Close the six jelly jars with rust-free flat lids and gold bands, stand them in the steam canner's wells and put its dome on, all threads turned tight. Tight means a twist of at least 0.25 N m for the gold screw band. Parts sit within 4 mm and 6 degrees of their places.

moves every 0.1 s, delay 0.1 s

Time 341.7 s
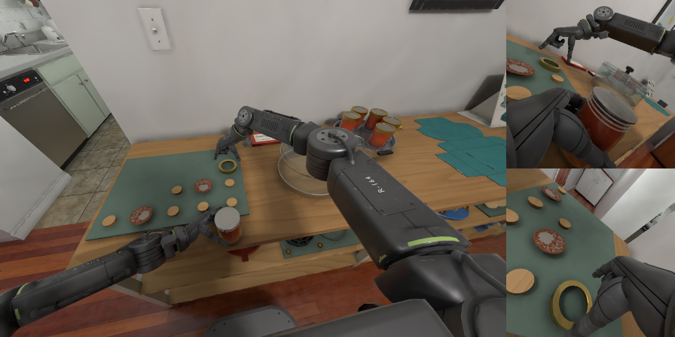C545 R474614378500600500400500506059t512490603i513588604m505537562r492534555l483533550e542559321 L482617308595529494493500400081t512511603i518411604m503410605r490410602l477415587e383588243 E489545

hold
R502499498
hold
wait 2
Lt500497501i500506501m500504500r500503500l500503502
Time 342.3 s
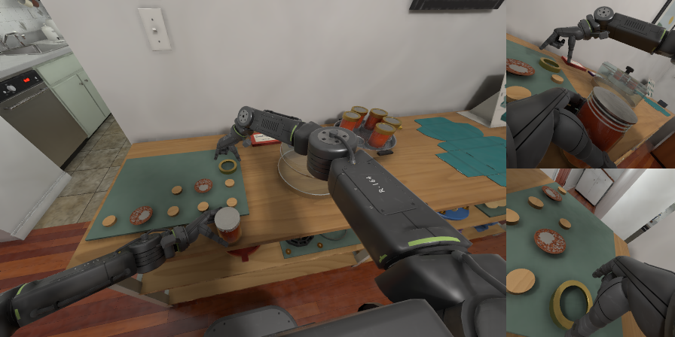C545 R474614378500600500400500506059t512490603i513588604m505537562r492534555l483533550e543559321 L482617308595529494493500400081t512511603i518411604m503410605r490410602l477415587e383588243 E489545

Lt500495501i500509501m500506500r500505500l500505503
Li500508501
Lt500495500i500506500m500506500r500504500l500504502
Lt500494500i500506500m500506500r500504500l500505502
Lt500494500i500501500m500506500r500504500l500505501
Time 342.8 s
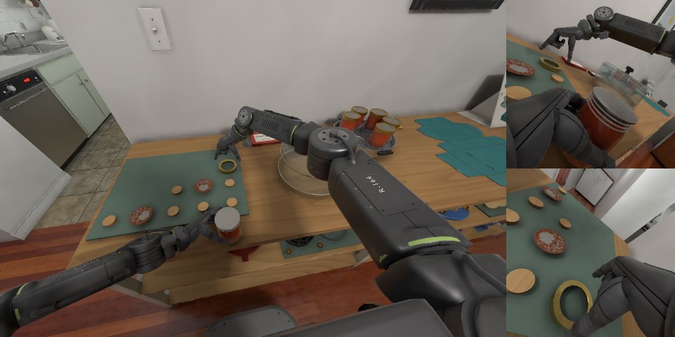C545 R474614378500600500400500506059t512490603i513588604m505537562r492534555l483533550e543559321 L482617308595529494493500400073t513505604i518420605m503418605r490416602l477421590e383588243 E489545

Lt500494500m500506500r500504500l500505501
Lt500494500m500505500r500504500l500505500
Lt500492501i500506501m500502501r500507500l500499500
Lt501479500i500513501m500506500r500507500
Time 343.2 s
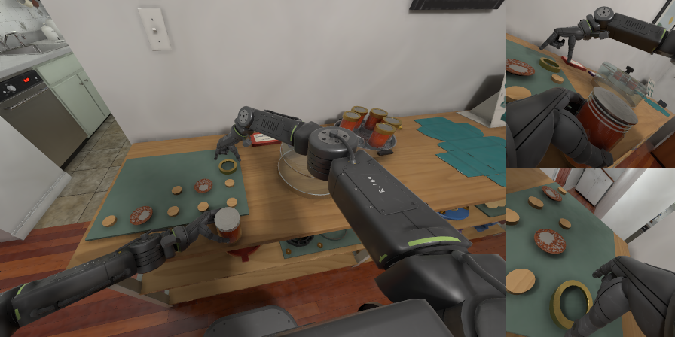C545 R474614378500600500400500506059t512490603i513588604m505537562r492534555l483533550e543559321 L482617308595529494493500400066t513500604i518421605m503421605r490422602l477427591e383588243 E489545

Lt502466497i499519500m500510500r500503500
Lt502463494i499520499m500511499r500504500l500502501
Lt502463494i499520499m500512499
Lr500505500
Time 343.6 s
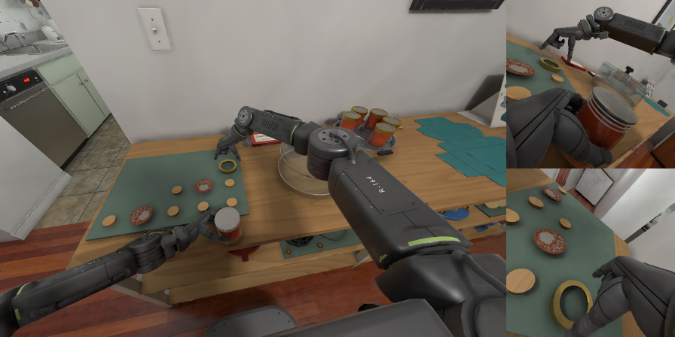C545 R474614378500600500400500506059t512490603i513588604m505537562r492534555l483533550e543559321 L482617308595529494493500400063t513497605i518422605m503422605r489422602l477426592e383588243 E489545

Ll499500500
Ll500499500
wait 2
L501499499
L502498500
L504497500
L508496501
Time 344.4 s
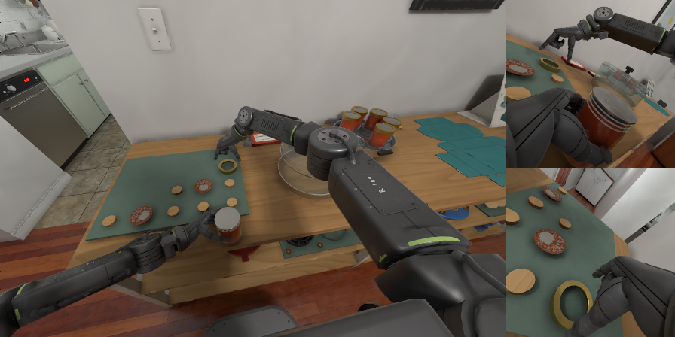C545 R474614378500600500400500506059t512490603i513588604m505537562r492534555l483533550e543559321 L483617308595529494494500400063t512497605i517422605m503422605r489422602l477426592e383588243 E489545

L513496502
L518496502
L521497503
L522497503
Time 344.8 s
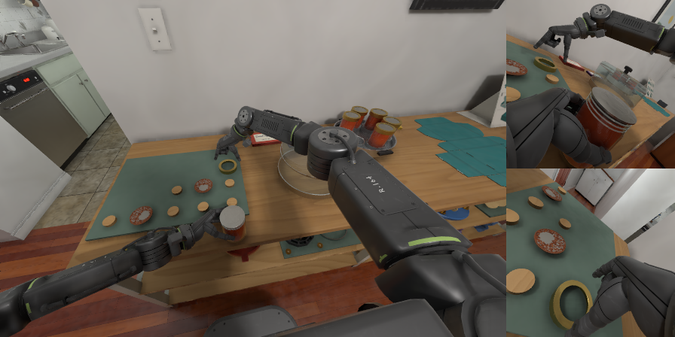C545 R474614378500600500400500506059t512490603i513588604m505537562r492534555l483533550e543559321 L488616309595529494493500400063t512497605i517422605m503422605r489422602l477426592e385590247 E489545

L521498504e511509518
L519499503e510508516
L515501502e509507512
L510502501
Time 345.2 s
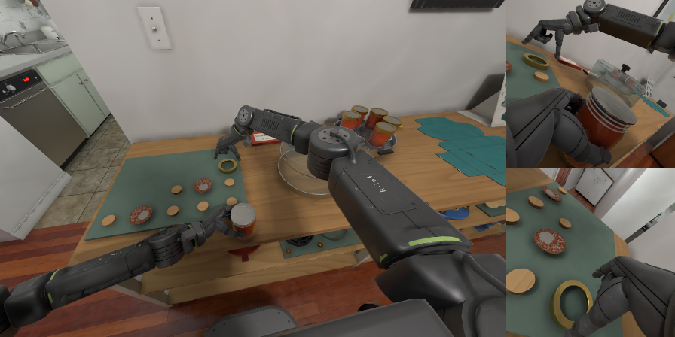C545 R474613378500600500400500506059t512490603i513588604m505537562r492534555l483533550e543559321 L495616310595529494493500400063t512497605i517422605m503422605r489422602l477426592e389592252 E489545

L505502500
hold
L501500499
hold
hold
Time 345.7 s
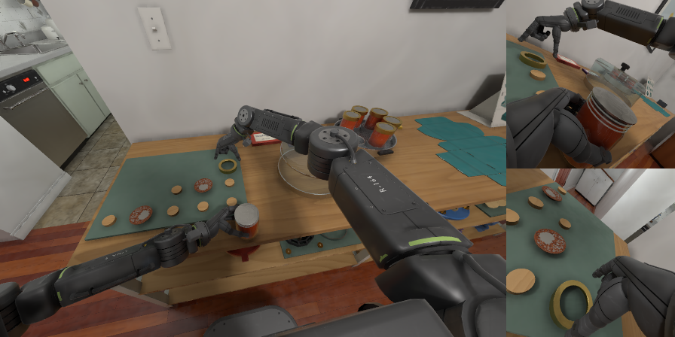C545 R474613378500600500400500506059t512490603i513588604m505537562r492534555l483533550e543559321 L496617311595529494493500400063t512497605i517422605m503422605r489422602l477426592e390594252 E489545

Rt501499500i501501500
Ri502502500m500501510
Ri505502500m499512529
Ri506501500m499537540
Ri505501500m500549532
Rm501542516
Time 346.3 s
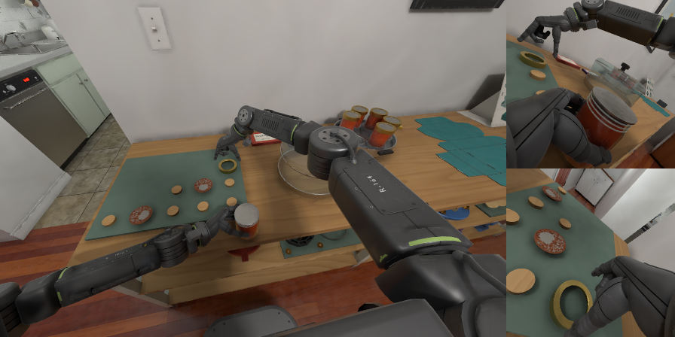C545 R474613378500600500400500506070t513489603i518589604m504556598r492534555l483533550e543559321 L496617311595529494493500400063t512497605i517422605m503422605r489422602l477426592e390594252 E489545

Rm501524502
hold
hold
R501504498t500503501i500499500m500499500
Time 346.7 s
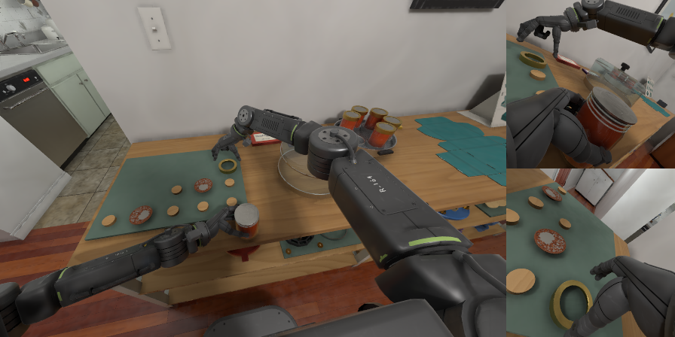C545 R474613378500600500400500506081t513489603i520589604m505589605r492534555l483533550e543559321 L496617311595529494493500400063t512497605i517422605m503422605r489422602l477426592e390594252 E489545

R501510498t500507502i500497501m500496501r500500498l500500499
R501519499t500502501i500499501m500498501r499500500l499500500
R501524499m500499500l500500501
R501522499r500500501l500500501
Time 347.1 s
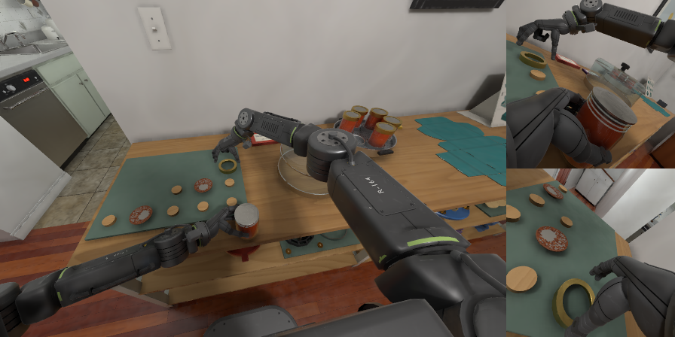C545 R474617378500600500400500506081t513493604i520588605m505587606r492534554l482533549e542562321 L496617311595529494493500400063t512497605i517422605m503422605r489422602l477426592e390594252 E489545

R501516498
R501509498
hold
R501500499
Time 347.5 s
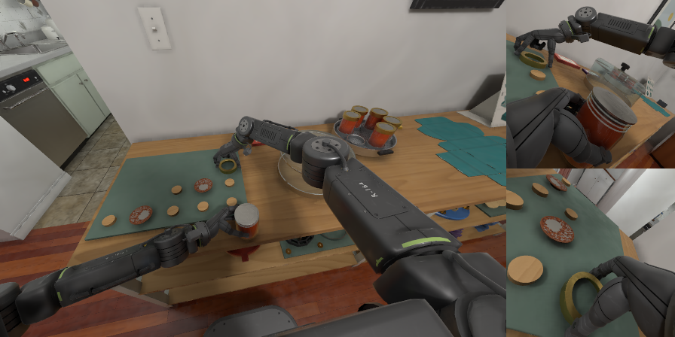C545 R474623378500600500400500506081t513492604i519586605m505587605r492534555l482533550e540565320 L496617311595529494493500400063t512497605i517422605m503422605r489422602l477426592e390594252 E489545

hold
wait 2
Rt500507501i501497500m500495500
Ri500497500
Ri500501500m500495500
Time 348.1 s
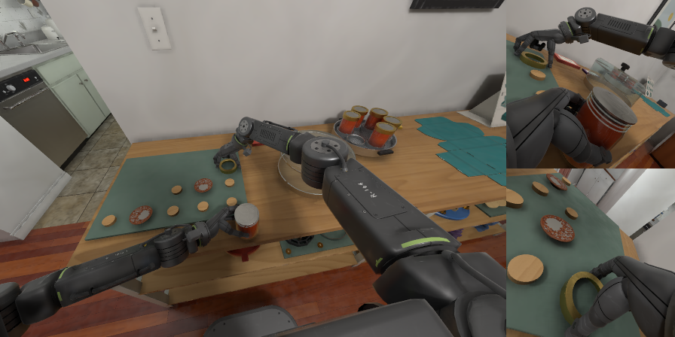C545 R474623378500600500400500506077t513495605i520584606m505585605r492534555l482533550e540565320 L496617311595529494493500400063t512497605i517422605m503422605r489422602l477426592e390594252 E489545

Rt499499500i500504499m500495500
Rm500495500
Rt500501500m501500500
Rt501516501i500495501m500496500r500500499l500500499
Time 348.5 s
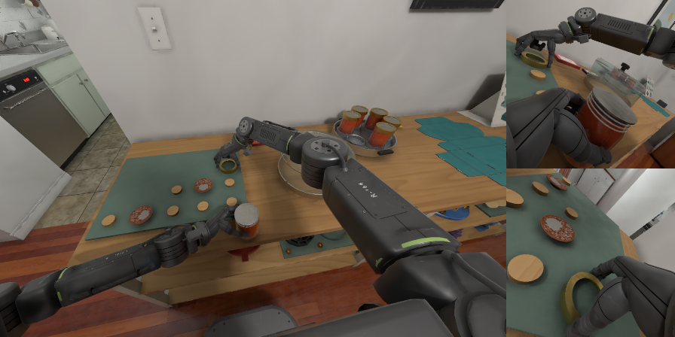C545 R474623378500600500400500506077t513494604i520587605m505580605r492534555l482533550e540565320 L496617311595529494493500400063t512497605i517422605m503422605r489422602l477426592e390594252 E489545

Rt501531501i499487503m500490500r500500498l500500498
Rt502538497i499482503m500482498l501500498
Rm500479498r500500497l501500498
Ri499483502l501500498
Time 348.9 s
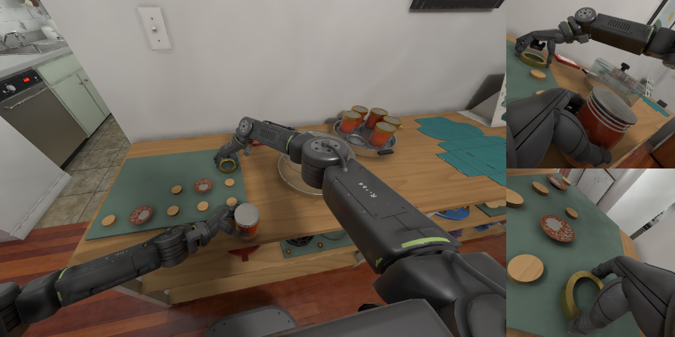C545 R474623378500600500400500506069t513501605i520583606m505581605r492534553l483533548e540565320 L496617311595529494493500400063t512497605i517422605m503422605r489422602l477426592e390594252 E489545

Rt501534497i499484502r500500498
Rr500500498l500500498 Lt502465494m501512499r501506501
Rr500500498l500500498
R501497497
R502493496500499500500i499486502r500500498l500500498
R504486490500494500500 Lr500505500
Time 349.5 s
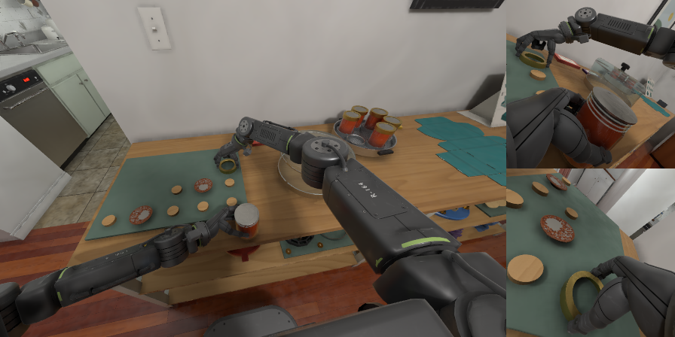C545 R474623378500600500400500506069t513500605i520582606m505581605r492533550l482533545e541564320 L496617311595529494494500400063t512497605i517422605m503422605r490422603l477426592e390594252 E489545

R507478481500485500500e514486504
R511472467500474500500 L501499499500501500500
R515468455500463500500r499501499l500501499 L501499500500503500500
R518468445499453500500 L501500500500506500500
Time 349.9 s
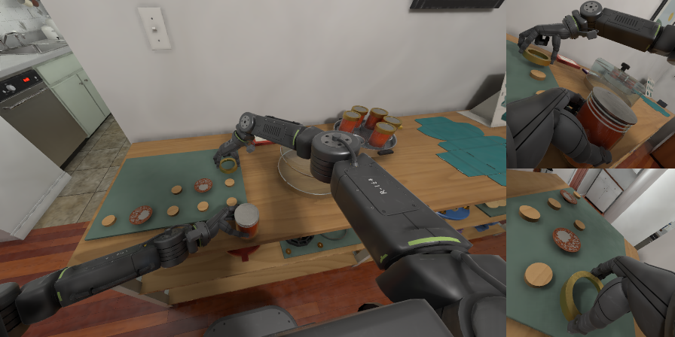C545 R476616371500600501401500486069t513500605i520582606m505581605r492533549l482533544e549559322 L496617311595529493493500400063t512497605i517422605m503422605r489422602l477426592e390593253 E489545

R520471441499446499500e513484501 L501500501500509500500
R520475440499443499500 L501500501500513500500
R519477440499441499500r500501499l500501499e494454499 L501499501500516500500e498482518
R518479440498440500500e479428493 L501499502500518500500e504467533
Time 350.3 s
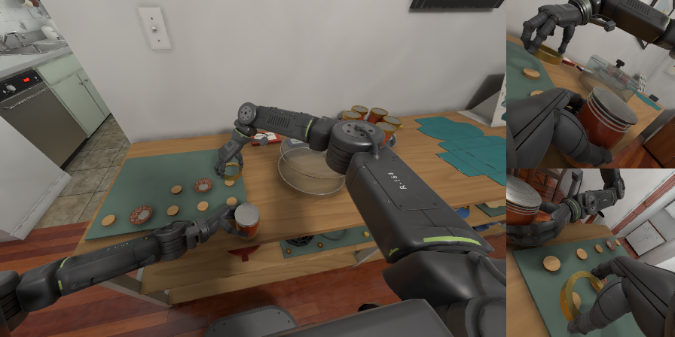C545 R483606351500600502428501431069t513500605i520582606m505581605r491534548l482534543e554551322 L496616311594529483482501402063t512497605i517422605m503422605r489422602l477426592e389587259 E489545

R520480440498441499500e463408483 L501500501499521501500
R522481439499444499500e460414474 L499500502500520501500
R524484439499446499500e464429470 L499499503500517501500
R524488441498450499500e476450474 L500499502500514501500
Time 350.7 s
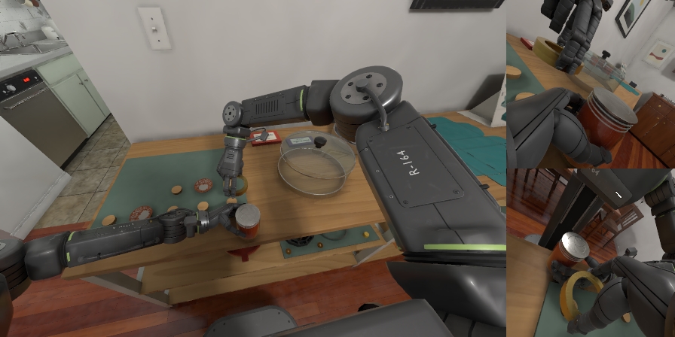C545 R489600330499600502490502401069t513500605i520582606m505581605r491535547l482535542e543522315 L496617311588528462460500408063t513497605i518422605m503422605r489422602l477426592e391576270 E489545

R521494447498458498500e490472484 L501499501500510501500e509490515
R516499459499468498500e500490495 L501499501500507501500
R510503472499480499500e503501501
R506503484499489500500e503505503
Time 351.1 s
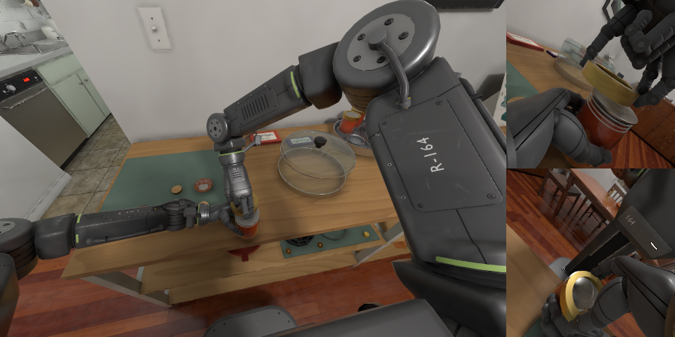C545 R495598313500600501536501407069t513500605i520582606m505581605r491535547l482535542e542515311 L496617311583529452449500414063t512497604i517422605m503422605r489422602l477426592e394573274 E489545

L501500499
hold
hold
R501500499
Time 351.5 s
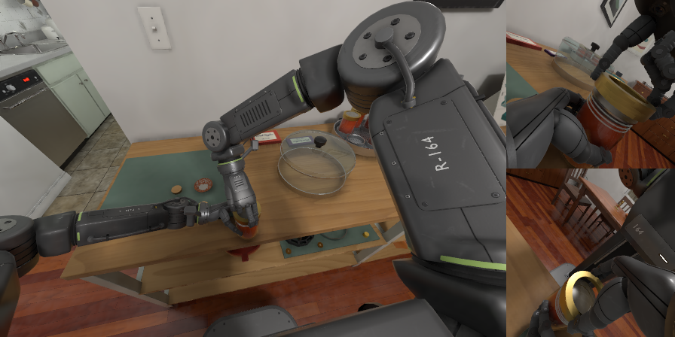C545 R496598311500600500542500409069t513500605i520582606m505581605r491535547l482535542e542515311 L496616311582529451449500414063t512497604i517422605m503422605r489422602l477426592e394573274 E489545

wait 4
R500500500
hold
Rt500534497r500501500
hold
hold
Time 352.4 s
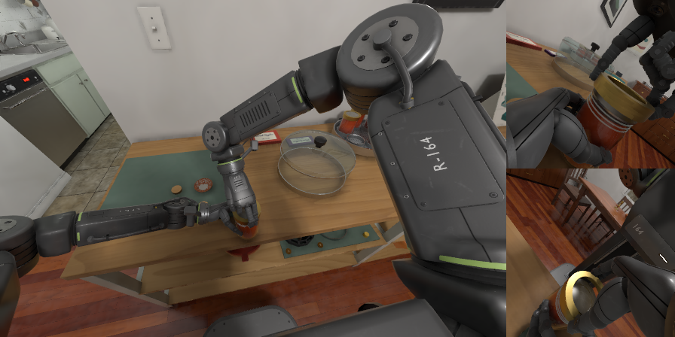C545 R496599311500600500542500409069t513500605i520582606m505581605r492535547l482535542e542515311 L496616311582529451449500414063t512497604i518422605m503422605r489422602l477426592e394573274 E489545

R501501499
R502503500
R502505500e503508505
R502506500e504511507
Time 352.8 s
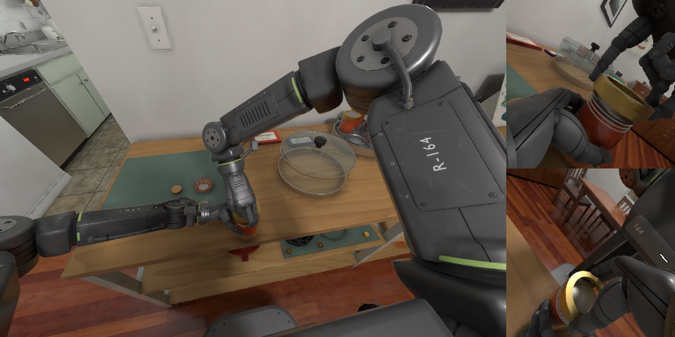C545 R496599311500600500542500409069t512500605i520582606m505581605r492536547l482535542e542516312 L496616311582529451449500414063t512497604i518422605m503422605r489422602l477426592e394573274 E489545

R502506499e504511507
R501506499e503510506
R501507499e502510505
Re501509504
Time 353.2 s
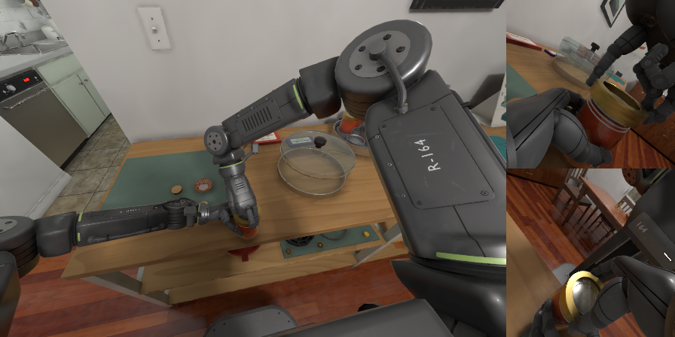C545 R496602311500600500542500409069t512500605i520582606m505581605r492536547l482535542e544520314 L496617311582529451449500414063t512497604i518422605m503422605r489422602l477426592e394573274 E489545

R501503499
hold
hold
R501502499500508500500e509509505 L501499499500497500500
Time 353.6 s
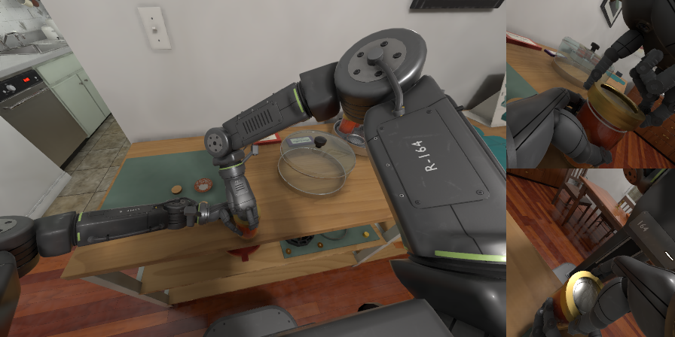C545 R496603311500600500542500409069t512500605i520582606m505581605r492536547l482535542e544521314 L496617311582529451449500414063t512497604i518422605m503422605r489422602l477426592e394573274 E489545

R501502500500518500500t502534497 L501499499500493500500
R502502499501533500500e532515508 L501499498500487500500
R502502499501546500500e548522508 L500499497500482500500
R502503499501558500500e564534507 L500500497500478500500
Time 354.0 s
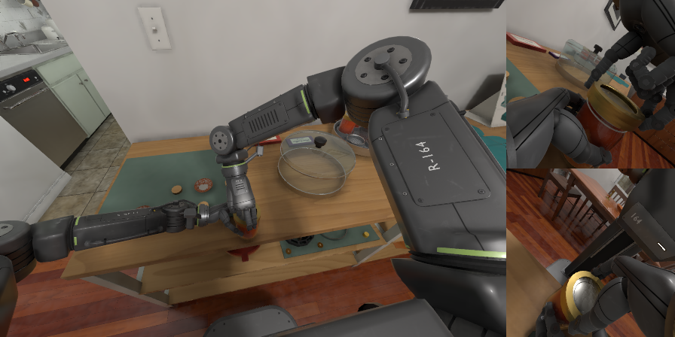C545 R497603311501600500511500401069t512500605i520582606m505581605r492536547l482535542e554525317 L496617311588529462460500408063t512498604i517422605m503422605r489422602l477426592e391577269 E489545

R503503499500566501500e574540501 L501500496500475500500
R503503499500571501500e571528492 L501500496500473500500
R503502499500570501500t504534497 L501500496500474500500
R502502499500556501500 L500500497500478500500
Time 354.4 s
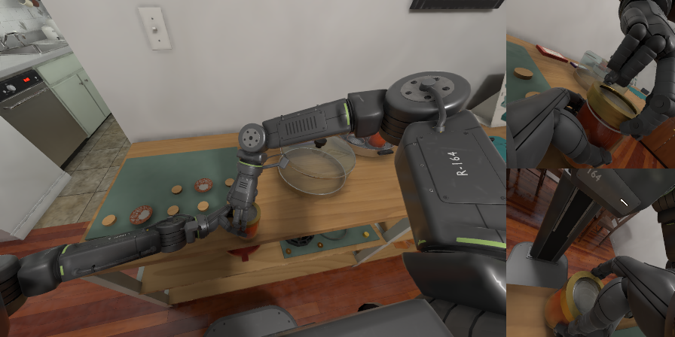C545 R497603311501600500445501417069t512500605i520582606m505581605r492536547l482535542e577534315 L496617311594530485485500401063t512498604i517423605m503422605r489422602l477426592e389591255 E489545

R501502499500541501500 L500500497500484499500
R501502499500530501500 L500500498500488499500
R501502499500525500500e509489492 L500500499500489499500
R501502499500524500500 L500499499500490500500
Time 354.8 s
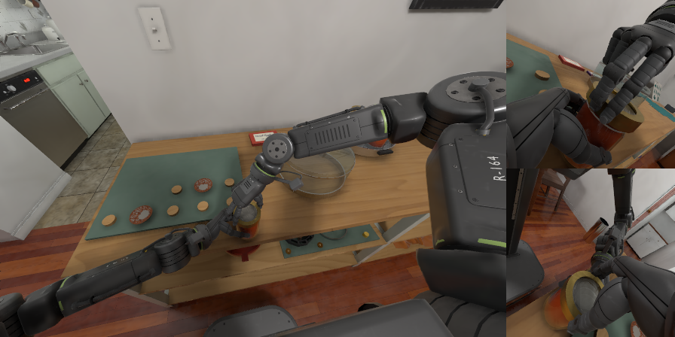C545 R497603311500600500411500454069t513500605i520582606m505581605r492536547l482535542e583530312 L496617311596529503503500400063t512498604i517423605m503422605r489422602l477426592e392600247 E489545

R501502499500523500500 L500499498500490500500
R501501499500521500500 L500499499500491500500
R500502498501518500500 L500500498500493500500
R500502498501516499500 L500499499500494500500
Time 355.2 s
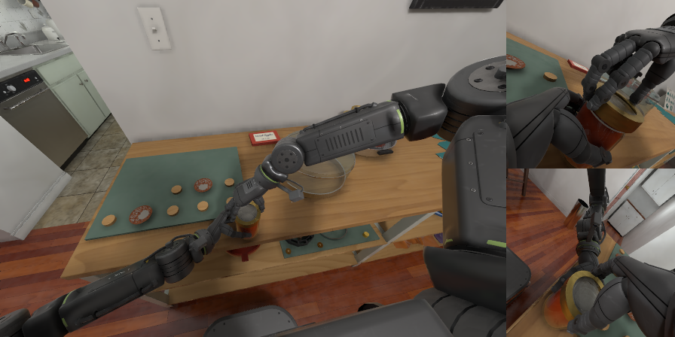C545 R497603311499600500402499481069t514500605i520582606m505581605r492536547l482535542e583523309 L496617311595530514515500401063t512498604i517422605m503422605r489422602l477426592e394605243 E489545

R500502498500515499500 L500499499500494500500
R500502498500515499500 L500500499500494500500t504464494l500501500
R501502499500515499500e472466489 L500500498501494500500
R502502498500515499500e480476492 L501500498501494500500
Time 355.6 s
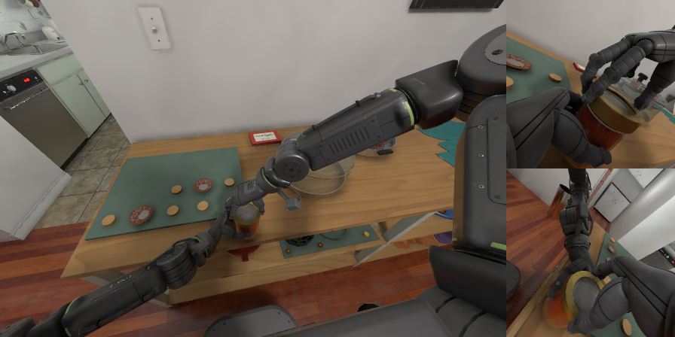C545 R496603311500600500400500496069t513500605i520582606m505581605r492536547l482535542e575511305 L496617311594530519520500402063t512498604i518423605m503422605r489422602l477426592e396607240 E489545

R502502498500515499500e492491497 L501499498500494500500
R501502498500514500500e508509504 L501499499500494500500
R501503498500521500500 L501499499500491500500
R501503498500539499500e532555519 L502499498500484500500e521520484
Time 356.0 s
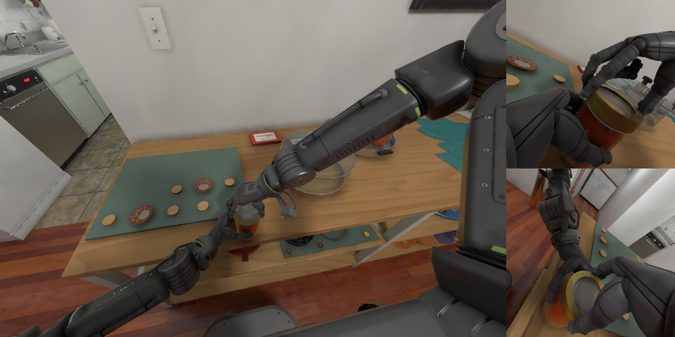C545 R497604311500600500401500517069t512500605i519582606m505581605r492536547l482535542e578513306 L496617311592529527528500404063t512498604i517423605m503422605r489422602l477426592e399611237 E489545

R501503499500557499500 L502499497500478500500
R501502500501569500500t503535496i499485502m500481498e483537524 L503499497500474500500
R499502500501572501500e450510522 L502499497500472500500
R498503499501572501500e420477512 L501499496500472499500
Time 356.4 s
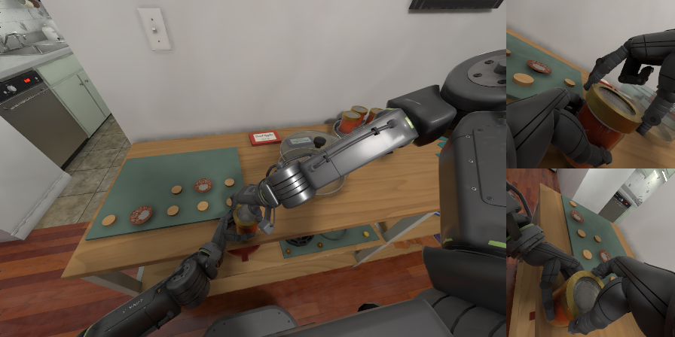C545 R497604311501600499429501571069t512501605i520583606m505581605r492536547l482535542e576526313 L496617311583530547549500413063t512498604i517422605m503422605r489422603l477426592e411620230 E489545

R497503498501572500500e401453496 L501499496500472499500
R498502499501572498500e397448480 L502499495500472499500
R500502499501572498500e404454468 L503499496500472500500
R500502500501572498500e423473471 L503499496500472500500e566512474
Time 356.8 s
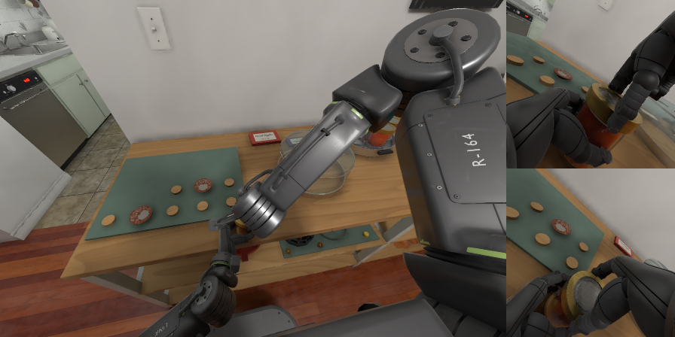C545 R496604311499600499507501600069t511501605i519583606m505582605r492536547l482535542e544510309 L496617311564529571574500433063t512498604i517422605m503422605r489422603l477426592e430628222 E489545

R500502500501570499500e450499488 L503499497500474500500e566508473
R500502500500563499500 L503499497500476500500e563503474
R500502500500553499500e480512502 L503499498500480500500e554498479
R501502499500542499500e479500493 L502499498500484500500
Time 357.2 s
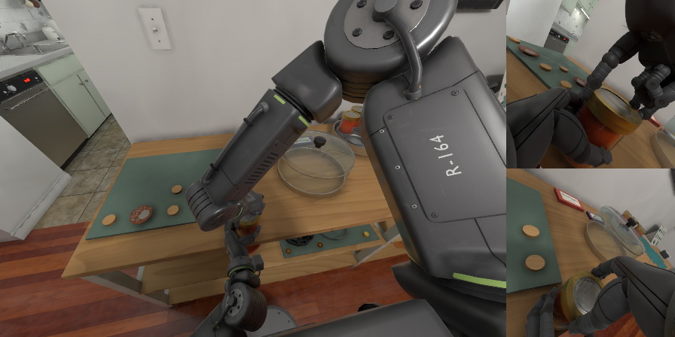C545 R496604311500600500576500565069t511501605i520582606m505581605r492536547l482535542e531510306 L496617311540529587591500458063t513498604i517422605m503422605r489422603l477426592e451630214 E489545

R500501499500532500500e476490483 L501499498500488500500e532495489
R500501499500523500500e479488481 L501499498500491500500
R500501500500516500500e484491485 L500499498500493500500
hold
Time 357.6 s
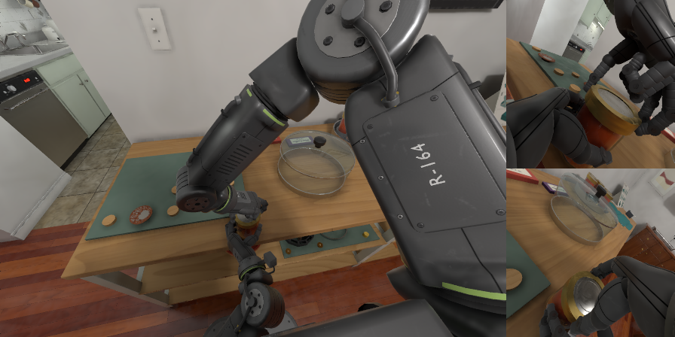C545 R496604311500600500594500533068t507501605i521582606m506582605r492536547l482535542e524507300 L496617311528529592596500471063t512498604i517423605m503422605r489422603l477426592e459628211 E489545

Rt510535497 Lm499511498l500501500
Rt513535497m498480499
L500499500
Rt515535497
